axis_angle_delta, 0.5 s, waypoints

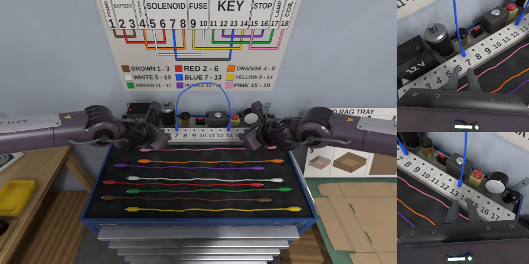R 612 -161 83, 67 27 -69, 55 -81 21, 18. L 610 119 85, 68 -27 -69, -54 -81 -22, 18. Base. Head 0 46. Camera 137 0 583, 70 0 -72, 0 -100 0

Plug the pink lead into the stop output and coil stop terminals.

right position: -0.4 -6.5 -0.4; rotation: -0.68 0.53 0.51 34.3
left position: -0.8 4.5 -0.5; rotation: 0.67 0.53 -0.51 34.9
base: 0.0 0.0 0.0
